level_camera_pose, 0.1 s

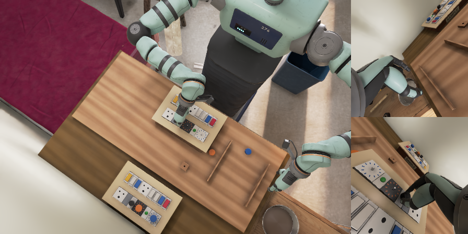R 22 1011 241, 0 100 0, -55 0 -83, 8, tips 13 24 104, 13 52 105, 6 38 53. L 353 937 1, -1 100 0, 56 0 83, 36, tips 13 -6 104, 13 -73 105, 5 -37 63. Base. Camera 1107, 0 97 24, 100 0 0
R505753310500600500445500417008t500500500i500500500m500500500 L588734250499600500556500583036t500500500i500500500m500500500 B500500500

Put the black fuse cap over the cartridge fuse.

R505753310500600500445500417000t501510498i502491497m500500501 L588734250500600500556500583036m499500500
